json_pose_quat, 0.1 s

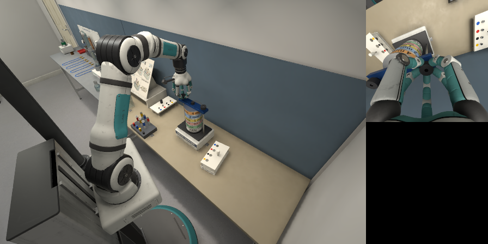R 539 341 1108, 0 0 -100, 88 48 0, 25, tips 0 -24 145, 20 -8 146, 12 15 146, -12 15 146, -20 -8 146. Base. Camera 139 -397 1696, 33 64 -69, 85 -53 -9
{"arm": {"position": [0.539, 0.341, 1.108], "rotation": [0.001, -0.512, -0.859, 0.000], "gripper": 0.025, "thumb": [0.000, -0.024, 0.145], "index": [0.020, -0.008, 0.146], "middle": [0.012, 0.015, 0.146], "ring": [-0.012, 0.015, 0.146], "little": [-0.020, -0.008, 0.146]}, "base": [0.000, 0.000, 0.000]}

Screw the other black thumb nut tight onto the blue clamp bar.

{"arm": {"position": [0.540, 0.340, 1.108], "rotation": [0.001, -0.702, -0.712, 0.001], "gripper": 0.011, "thumb": [0.000, -0.018, 0.142], "index": [0.001, -0.001, 0.135], "middle": [0.000, 0.002, 0.136], "ring": [-0.001, 0.002, 0.136], "little": [-0.001, -0.002, 0.135]}}
